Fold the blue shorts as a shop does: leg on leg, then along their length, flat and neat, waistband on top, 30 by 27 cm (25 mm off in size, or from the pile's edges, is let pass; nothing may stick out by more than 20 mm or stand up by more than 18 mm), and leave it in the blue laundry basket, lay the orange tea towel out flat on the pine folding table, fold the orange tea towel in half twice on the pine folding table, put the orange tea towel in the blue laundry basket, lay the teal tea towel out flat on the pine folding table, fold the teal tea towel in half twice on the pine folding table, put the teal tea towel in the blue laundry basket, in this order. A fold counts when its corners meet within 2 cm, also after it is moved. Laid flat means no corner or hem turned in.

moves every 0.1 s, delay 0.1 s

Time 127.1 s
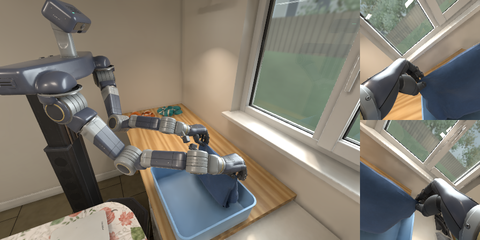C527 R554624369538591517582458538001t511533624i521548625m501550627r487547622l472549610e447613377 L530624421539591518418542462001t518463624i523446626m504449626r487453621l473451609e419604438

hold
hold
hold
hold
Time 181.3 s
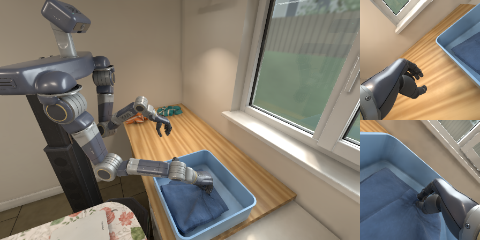C527 R528672391515599507590483541000t514541623i522551626m505551625r488547622l472549609e422628384 L475635459500600500409500459026t515473625i521433625m504433625r487433622l472430609e388628463

R498512500
R498512500499500501500
R497513500
R498510500
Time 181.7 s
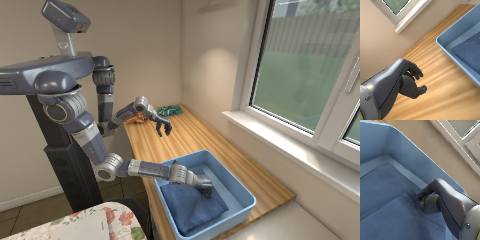C527 R528677391513599506590485541000t514541623i522551626m505551625r488547622l472549609e422628384 L475635459500600500409500459026t515473625i521433625m504433625r487433622l472430609e388628463

R498506500
R498502500
hold
R498502500500500501500
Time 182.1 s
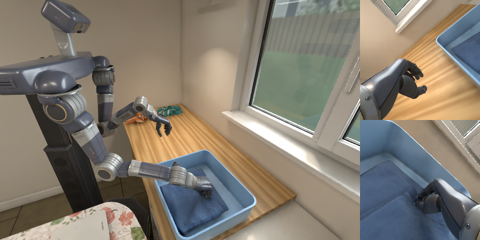C527 R528678391514599506590485541000t514542623i522551626m505551625r488547622l472549609e422628384 L475635459500600500409500459026t515473625i521433625m504433625r487433622l472430609e388628463

hold
R498501500
hold
hold
R498502500
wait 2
R499502500t504523489i497483492m500496497r499502500l499502500
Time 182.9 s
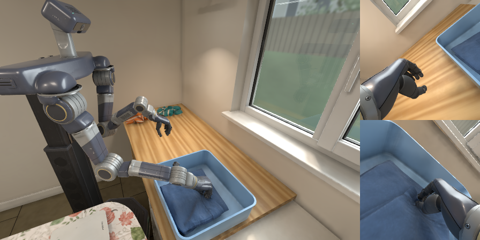C527 R528678391513599506590485541000t514542623i522551626m505551625r488547622l472549609e422628384 L475635459500600500409500459026t515473625i521433625m504433625r487433622l472430609e388628463

R500501501t502506497i499500500m499506500r499507500l498508501
R501501501t501486501i499515500m499513500r499525502l499520501
R501501502t500478501i499519500m500517500r500526501l499522500
R502500502t501475501i499522498m500514500r501518500l501514499
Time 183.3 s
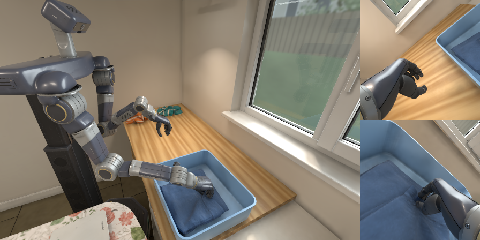C527 R529678391513599506590486541012t515535623i522561626m504563624r487567623l471566610e423628384 L475635459500600500409500459026t515473625i521433625m504433625r487433622l472430609e388628463

R501501502t501478501i498518498m500511501r501506498l501507499
R501501502t501483500i499509498l502505499
R501501502t500486501i500501500
R500501502499500501500t500489501i501497501
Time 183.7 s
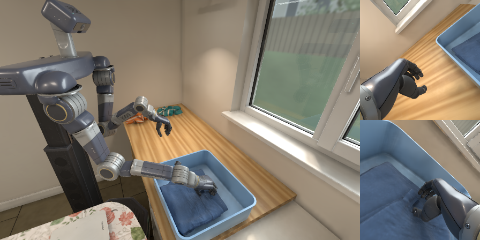C527 R530678392513599506590486541043t515518623i521577624m504573625r488573621l473575609e425627384 L475635459500600500409500459026t515473625i521433625m504433625r487433622l472430609e388628463

R500502502t500492501i500497501
R501502502499500502500t500495501i500498501
R501502502t500497501
R501502502t500499501
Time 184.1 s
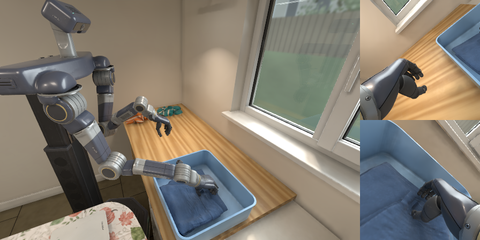C527 R531678393511599504590488541046t515513624i521574626m504573625r488573621l473576609e427627384 L475635459500600500409500459026t515473625i521433625m504433625r487433622l472430609e388628463

R500502502500500501500t500502501
Rt500504500
R499502501t500506500
Rt500506500
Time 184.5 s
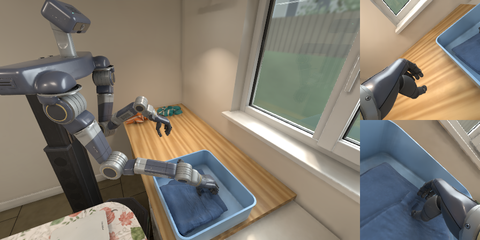C527 R532678393509599504591490541045t515514625i521574626m504573625r488573621l473576609e428626384 L475635459500600500409500459026t515473625i521433625m504433625r487433622l472430609e388628463

Rt500507500
Rt500507500
hold
Rt501506499
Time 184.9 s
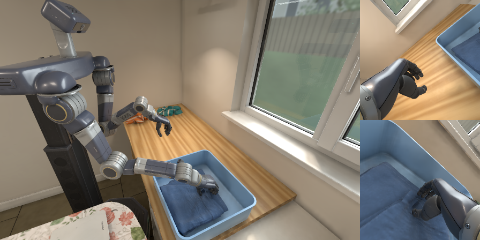C527 R532678393509599504591490541040t515519625i521574626m504573625r488573621l473576609e428626384 L475635459500600500409500459026t515473625i521433625m504433625r487433622l472430609e388628463

hold
R499502501499499501500t501505499
R500502501498499503500
R501502501498500504500
R500502502498500505500
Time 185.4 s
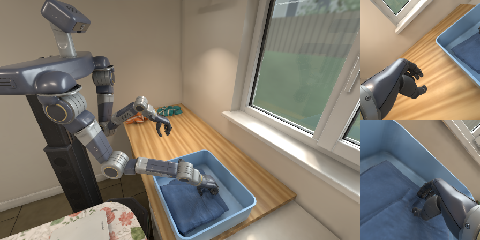C527 R532678393505600502591494542038t515521624i521574626m504573625r488573621l473576609e430625384 L475635459500600500409500459026t515473625i521433625m504433625r487433622l472430609e388628463

R500502502498500505500
R500503501498500505500
R499502501498500503500t500502500
R499501501499500501500
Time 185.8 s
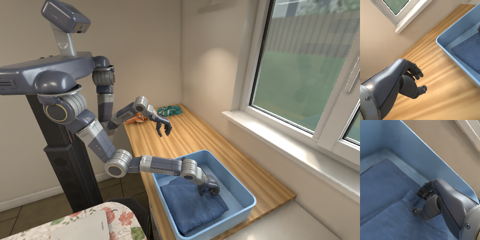C527 R532679393498600499591502542037t515521624i521574626m504574625r488573621l473576609e434623384 L475635459500600500409500459026t515473625i521433625m504433625r487433622l472430609e388628463

Rt500501500
hold
R499502501
hold
Rt501501500
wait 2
R498502500t500505500i500494500m500495500r500496500l500494500
R497501500501500499500
